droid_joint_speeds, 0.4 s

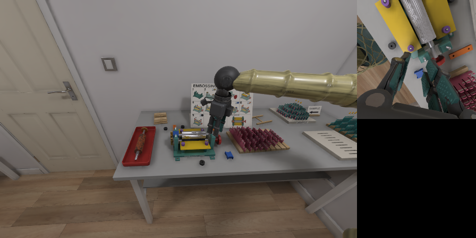R joints 126 54 73 123 114 90 20, 573 -195 163, 1 0 -100, 72 -69 0, 34. Torso joints 462. Base. Camera 139 -4 510, 83 -3 -55, -4 -100 0

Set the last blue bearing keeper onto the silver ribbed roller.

[0.07, 0.41, -0.21, 0.19, -0.16, 0.02, 0.85, 0.69, 0.002, 0.000, 0.000, 0.000]
